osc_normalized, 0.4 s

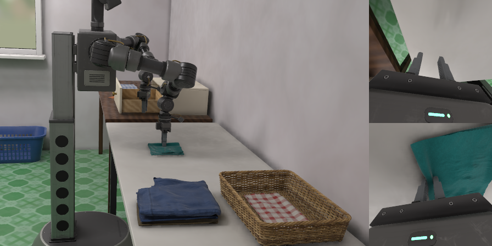R 394 -87 15, 0 -6 -100, -1 -100 6, 16. L 346 325 101, 0 -1 -100, -35 -94 1, 39. Base. Camera -23 -2166 666, 24 94 -24, 97 -23 6

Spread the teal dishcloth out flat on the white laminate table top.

[-0.001, -0.025, -0.001, -0.004, 0.001, 0.000, 0.83, 0.000, 0.000, 0.000, 0.000, 0.000, 0.000, 0.29, 0.000, 0.000, 0.000]
